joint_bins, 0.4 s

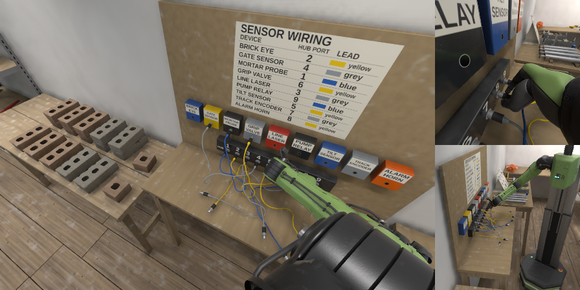R joints -9 44 88 -101 159, 301 -585 939, 25 -47 -85, -87 -50 2, 6, tips 16 34 124, 15 65 126, 7 45 63, -11 44 55. Torso joints 868. Base. Head -34 46. Camera 116 -46 1625, 58 -39 -72, -56 -83 0

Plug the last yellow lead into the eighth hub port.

128 128 128 128 128 31 128 126 129 128 128 128 128 127 134 128 126 135 128 128 128 128 128 128
